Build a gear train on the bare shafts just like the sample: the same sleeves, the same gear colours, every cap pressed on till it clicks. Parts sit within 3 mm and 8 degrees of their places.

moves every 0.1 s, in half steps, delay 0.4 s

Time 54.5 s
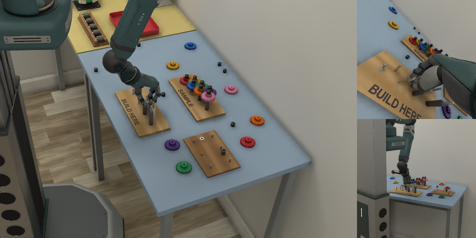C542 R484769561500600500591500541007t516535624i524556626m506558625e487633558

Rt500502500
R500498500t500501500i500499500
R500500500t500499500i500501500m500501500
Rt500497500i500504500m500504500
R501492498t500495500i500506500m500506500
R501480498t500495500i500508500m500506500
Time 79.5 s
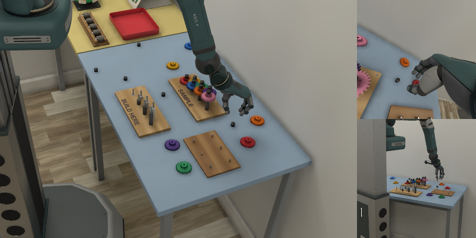C542 R560758537500600500600500506031t515524625i524569625m506569625e494623530

R507516488
R502508496
hold
hold
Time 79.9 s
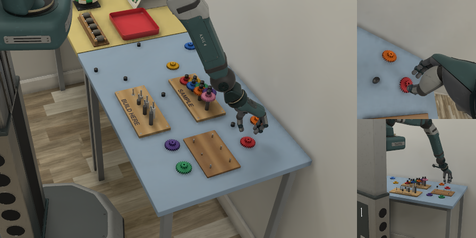C542 R570765525500600500600500499031t515524625i524569625m506569625e495636522

hold
hold
R498512499
R499522497500502500500
R499530497
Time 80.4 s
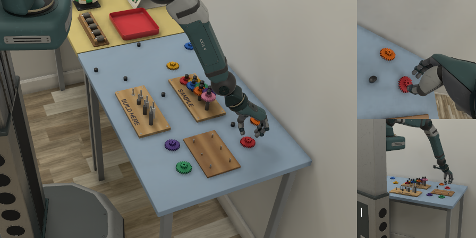C542 R571766524500600500600500499031t515524625i524569625m506569625e494639522

R500530500
R500526500500500500500
R500516500
R500508500
hold
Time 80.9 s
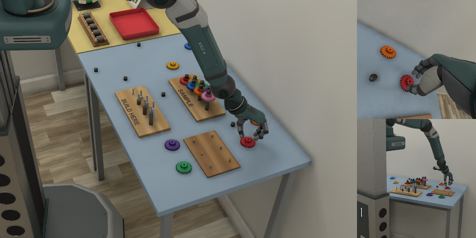C542 R571770524500600500600500498031t515524625i524569625m506569625e494643521

hold
Rt500506500i500496500m500495500
hold
Rt500501500i500496500
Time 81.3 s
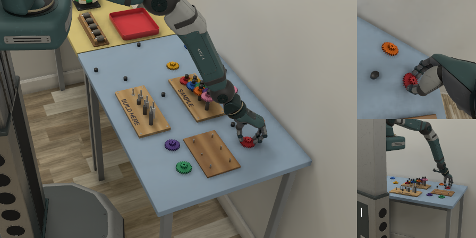C542 R571774524500600500600500498030t515524625i524569625m506569625e493648521

Rt500504499i499500500m500499500
Rt501511497i499497499m500497498
Rt502518495i499494498m500494497
Rt502519494i499493498m500493497
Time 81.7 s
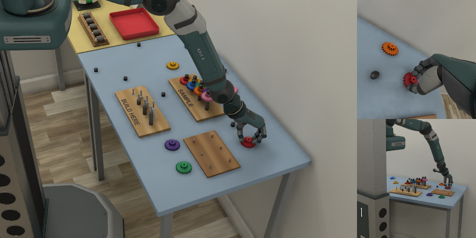C542 R571774524500600500600500498025t515526625i524566625m506565625e493648521

hold
hold
Rt503518495i499494499
hold
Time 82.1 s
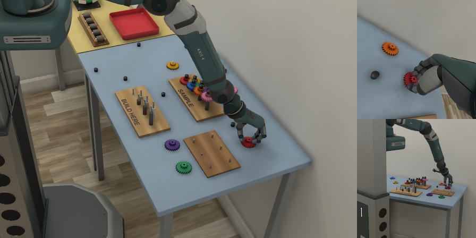C542 R571774524500600500600500498023t515527624i524566625m506565625e493648521

hold
hold
hold
Ri499496499
hold
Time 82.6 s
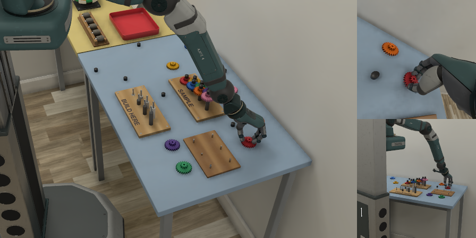C542 R571774524500600500600500498023t516528624i524566625m506565625e493648521

hold
hold
R498492499
R496482503
R489464517500496500500
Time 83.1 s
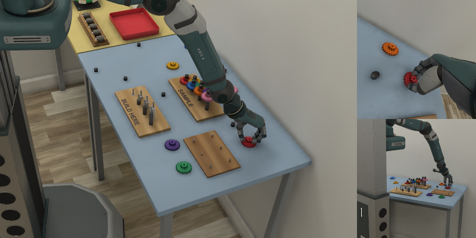C542 R571774524500600500600500498023t516528624i524567625m506565625e493648522

R478452532500494500500t501509497i499494498m500499499
R463442551500490500500t501508497i499493498
R450440564499488502500m500499500
R439438571499486502500t500508497m500499500
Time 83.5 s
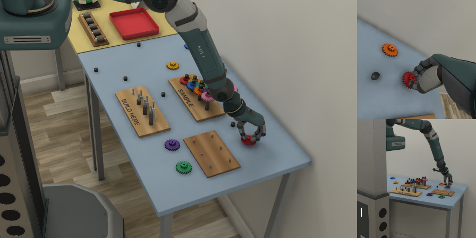C542 R570771524500600500600500498013t517536623i524567625m506560623e494645522

R433440573501486503500m500500501
R431442574502486501500
R429446573500484500500
R423454572499484502500
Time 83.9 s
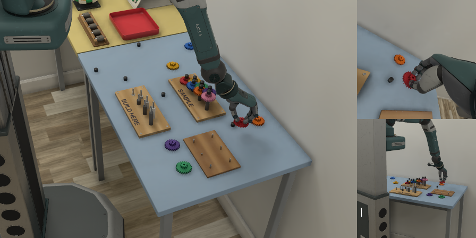C542 R562760535501600500600499506013t517537622i524568625m506561623e495630527

R416466571501484503500
R410486570501482503500
R407502566499482502500
R403514561500482500500
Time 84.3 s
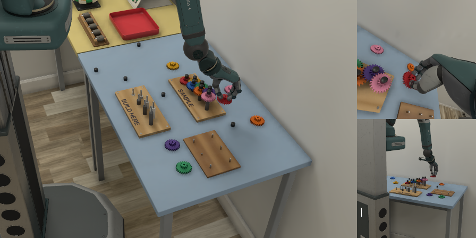C542 R547748549501600500599499517013t516537622i524568625m506561624e492613535

R399520557500480500500
R395524552499480502500
R393524547501480503500
R391524541502480501500
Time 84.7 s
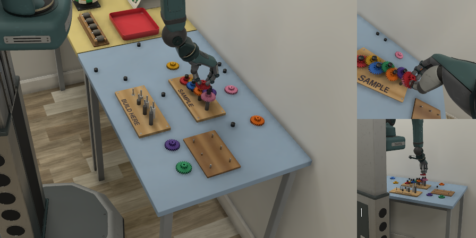C542 R529745563500600500596500529013t516537622i524568625m506561624e488606545

R389524533502480501500
R388524526500480500500
R389526520500480500500
R395528514500480500500
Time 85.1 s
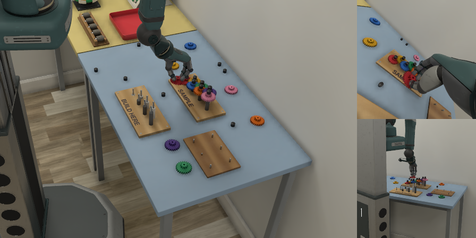C542 R507750572500600500591500542013t516537622i524568625m506561624e484608556

R402530508502482501500
R426530503502486501500
R450528500500490500500
R475522500
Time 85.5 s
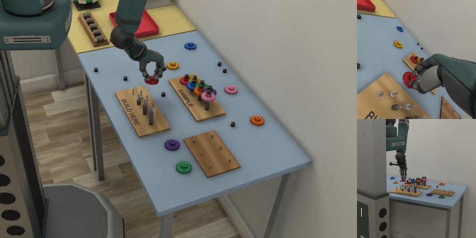C542 R484755576501600500583500555013t516537622i524568625m506561624e480615567

R490514501
R497508501501500503500
hold
hold
